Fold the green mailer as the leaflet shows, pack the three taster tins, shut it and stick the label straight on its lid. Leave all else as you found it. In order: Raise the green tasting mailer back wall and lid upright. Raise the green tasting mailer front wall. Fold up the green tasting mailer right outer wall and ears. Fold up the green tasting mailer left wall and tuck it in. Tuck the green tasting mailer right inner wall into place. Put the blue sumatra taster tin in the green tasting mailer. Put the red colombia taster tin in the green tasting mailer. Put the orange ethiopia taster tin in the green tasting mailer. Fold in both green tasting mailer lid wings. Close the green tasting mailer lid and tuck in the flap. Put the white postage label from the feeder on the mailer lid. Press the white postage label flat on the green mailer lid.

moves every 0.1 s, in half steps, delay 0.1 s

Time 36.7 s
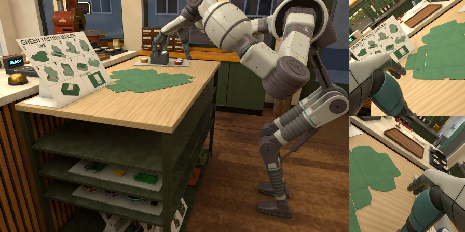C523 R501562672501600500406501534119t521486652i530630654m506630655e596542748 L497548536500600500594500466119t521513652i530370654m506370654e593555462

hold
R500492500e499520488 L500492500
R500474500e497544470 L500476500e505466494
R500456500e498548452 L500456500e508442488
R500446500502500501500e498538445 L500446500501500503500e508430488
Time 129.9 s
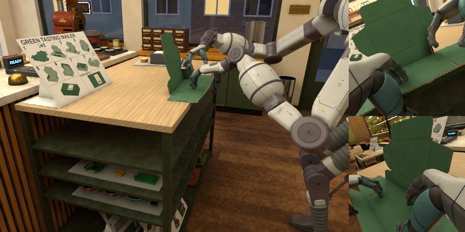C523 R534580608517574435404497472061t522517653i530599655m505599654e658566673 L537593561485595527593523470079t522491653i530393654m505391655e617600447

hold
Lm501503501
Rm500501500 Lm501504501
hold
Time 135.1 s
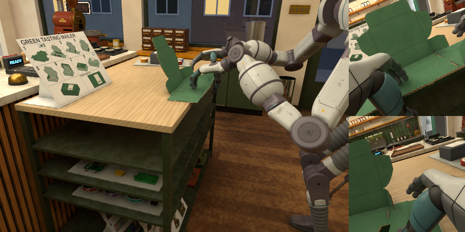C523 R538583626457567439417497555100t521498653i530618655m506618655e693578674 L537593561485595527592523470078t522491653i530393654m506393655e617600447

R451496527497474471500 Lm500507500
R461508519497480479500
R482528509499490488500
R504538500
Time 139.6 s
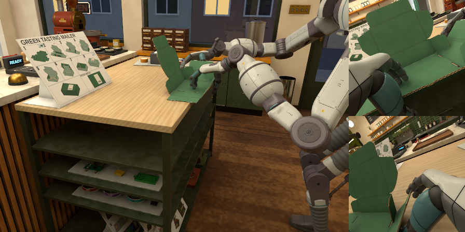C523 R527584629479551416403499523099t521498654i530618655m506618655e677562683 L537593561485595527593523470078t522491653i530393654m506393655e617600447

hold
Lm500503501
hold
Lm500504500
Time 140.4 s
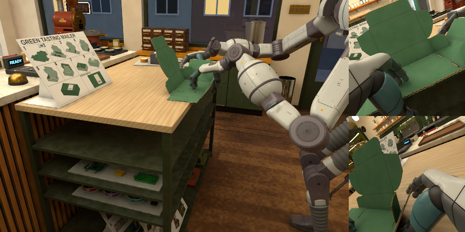C523 R524584626489551415401503515100t521498653i530618655m506618655e668562680 L537592562489596526594519471074t522489653i530396654m506393654e614600449

R474502467494466495500 L486510506492498462500t500501500i500505500m500505501
R483498467490466497500e424498459 L487510507492498462500m499504502
R497496467489478499500t502502500 L486510506492498462500
R515492465491504500500 L484512505492498462500m500503502
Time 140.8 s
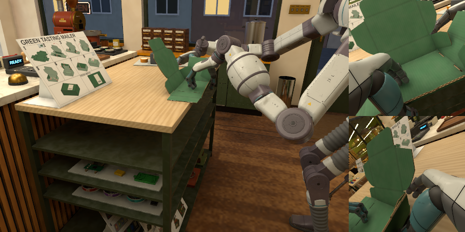C523 R519584619513548413401508490100t522497653i530618655m506618655e651562672 L534590562508597522596499472067t522488653i530402654m506398652e605595456

R530488468494520495500t502502500 L491514504494498468500t500498500m500498502
R530480477498522486500 Lt500488500i500506500m499498502
R521478481501516476500i500499500 L504516502497500487500t501477498i500513498m499500502
R515482483503514472500t502500500 Lt502474497i500515498m500503502
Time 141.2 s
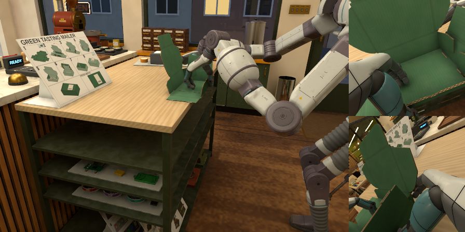C523 R523581613509544410401512496098t522500653i530619655m506618655e657563675 L532589563523596519595483474063t521487653i530404654m506403652e598592462

R510486485502516474500 Lt501485498i500507499m500502502
R504490488500518482500t502499500 Li500504500m499506502
R498494490500520487500 Lt501492499i500498501m499503502
R495494488501520489500i500499500e509476518 Lt500496500i500497501m499501502
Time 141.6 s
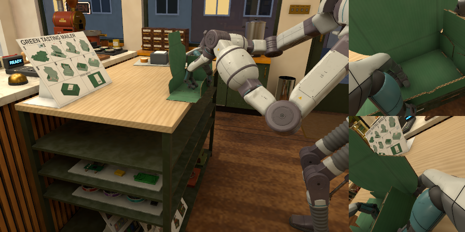C523 R526578610506543410405529507099t522499653i530618654m506618655e659557680 L533589563524595518595481473046t521477653i530417653m507405652e598592463

R495498488504522493500t502500501 Lt501498500i500495501
R497500487504524500500m500499500 Lt501499500i500496501m500497503
R501504485504524506500t504502501 Lt501500500i500496501
R502506483504524509500
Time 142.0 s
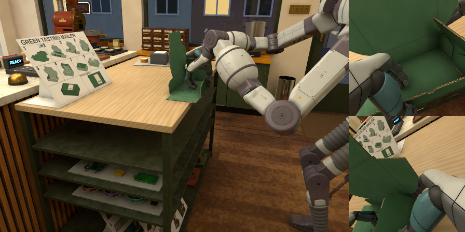C523 R525577609496545411408533521101t520496653i530617655m506618655e662553683 L532589563525595518594481473048t521479653i530413654m506409652e598592463

R503510481507524513500 Lt501500500m499495503
R503512481512524517500t502503501 Li500499500
R503512486512518517500t500504501
R501510489 Lt500501500i500499500
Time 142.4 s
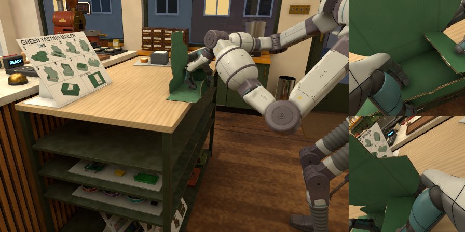C523 R525578607478548415410525537101t525496653i530618654m506618655e668553685 L532589563525595518594481473050t521480653i530410655m506409652e598592463

Rt497504500i500501500 L503516499
Lt500498500i500501500m500497503
Rt496503500 Lt500499500i500494500m500494503
R496506498502502501500i500499500m500498500 Lt500498500i500498500m500497503
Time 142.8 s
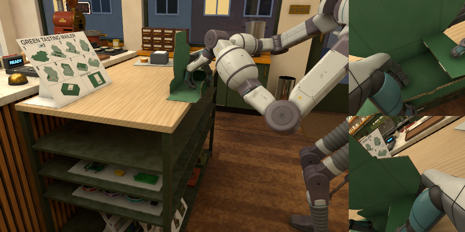C523 R525578606473548417411520540100t525497654i530618654m506618655e669554685 L532589563525595518594481473051t521481653i530410655m506409652e598592463

R496508503499514497500t496505500m500495500 Li500502500
R495510509498528495500
R497512514496536494500t497505500e516534486
R496510516496538494500t497506501i500496501e513538482
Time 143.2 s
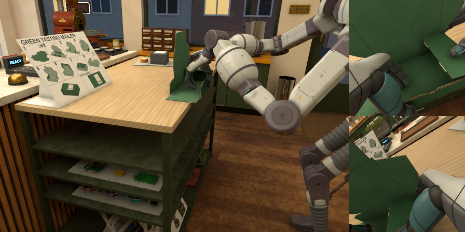C523 R525579606467548419415523548097t524498653i530618654m506614655e671557684 L532589563525595518594481473050t521480653i530410655m507409652e598592463

R496510516496538494500t498516501i500488501m500495500e509542478
R497510514495538493500t499525501i500483501m500492500
R498510513496538491500t498522500i500488500
R499512511496538491500t496494499i500506499m500504500
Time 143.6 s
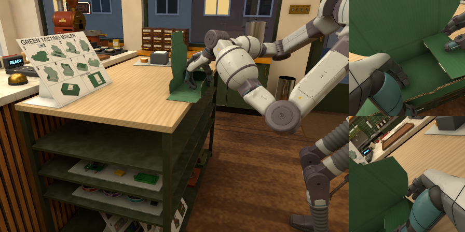C523 R524579610450547427431530567079t525509654i529606655m506609655e673564680 L532589563525595518594481473050t521480653i530411655m507409652e598592463

R499512511497538492500t495485498
R500512509497536492500t495489498i500504499m500501500
R509508500498530490500t495496498m500496500e484526474
R516504495500524491500t495501499e485516481
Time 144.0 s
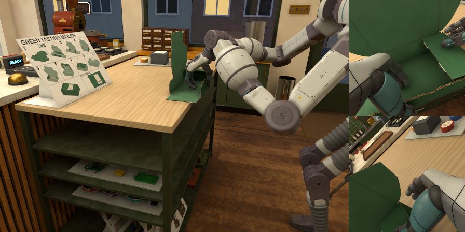C523 R524581612436548440452536580087t523503653i530611655m506612655e672572674 L532589563524595518594481473050t521480653i530411655m507410652e598592463

R520504492501522489500t496503500e486514484
R520504492501518489500t498503501i500497501m500499500
R511502492506504492500t499507501m500497500
R505498491512488495500t499507500i500496500m500498499
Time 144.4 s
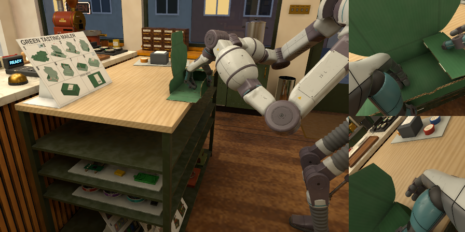C523 R528580612430551450468539586081t522505653i529607654m506607655e669575671 L532589563525595518594481473050t521480653i530411655m507410652e598592463

R500498491512480495500t499514500i500492500m500496500
R502498492508480493500t499517499i500489499m500495499
R503500495505482494500t499525497i500484498m500491499
R502500496505484494500t499522497i500486498m500490499
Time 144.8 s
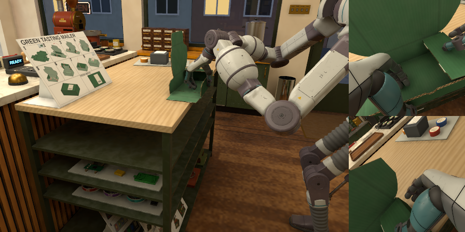C523 R529579609437557447460536585064t524516653i529598655m506603654e668572673 L532589563524595518594481473050t521480653i530411655m507410652e598592463

R500502496504486496500t496495501i500505501m500498501
R500504496504492496500t495488501i500509501m500501501
R499508493509506496500t494484501i501510501
R500510487515522496500t494492500i500501500m500499500e468514475
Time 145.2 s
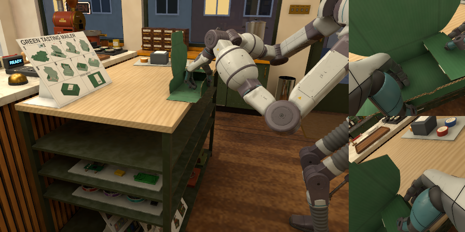C523 R530579608444560443454535582053t525523653i529595655m506597654e667569675 L532589563524595518594481473050t521480653i530411655m507410652e598592463

R497512483519530498500t494496500e455520464
R497514483520530496500t497502500
R497518487518526496500t500505500
R496518491519524494500t501511499i500496500m500498500
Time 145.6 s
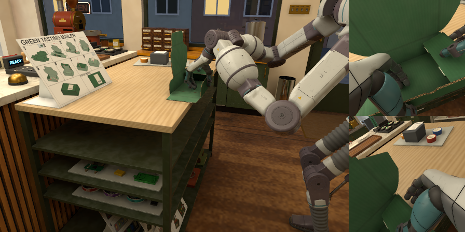C523 R531581606437566460469526592061t520514654i529596655m506596654e660572669 L532589563524595518594481473050t521480653i530411655m507409652e598592463

R496522496517522493500t501519498i500491499m500496499
R495522497515518492500t501520497i500490498m500495499
R495522506510502494500t501516497i500492498m500496499
R494518512504488497500t500515497i500489498m500493499
